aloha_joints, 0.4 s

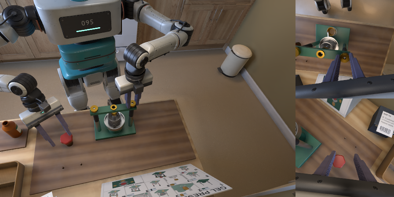R joints 60 65 -63 127 -116 78 41, 458 -239 139, 40 12 -91, 31 -95 1, 60. L joints 94 22 -80 90 -87 102 -109, 471 71 235, 1 0 -100, -4 100 0, 29. Torso joints 383. Base. Camera 840 -124 860, -48 35 -81, 44 89 12
[1.643, 0.377, -1.394, 1.567, -1.510, 1.773, -1.904, 0.22, 1.051, 1.135, -1.104, 2.215, -2.033, 1.364, 0.716, 0.47, 0.383, 0.000, 0.000, 0.000]

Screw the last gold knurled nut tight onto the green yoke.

[1.627, 0.377, -1.374, 1.571, -1.521, 1.783, -2.749, 0.34, 1.051, 1.135, -1.104, 2.216, -2.033, 1.364, 0.716, 0.47, 0.383, 0.000, 0.000, 0.000]
